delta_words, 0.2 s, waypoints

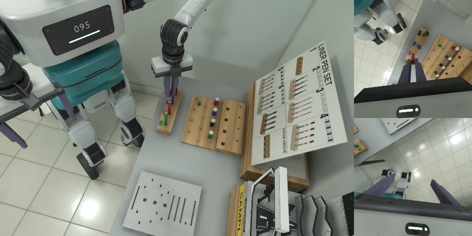R -318 556 319, 0 100 0, -75 0 -66, 128. L 21 648 550, 0 100 0, 93 0 36, 14. Base. Camera 817, 6 83 56, 100 -7 0

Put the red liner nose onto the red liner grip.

R right 0 L right 1 down 14 near 5 close 14 B500500500
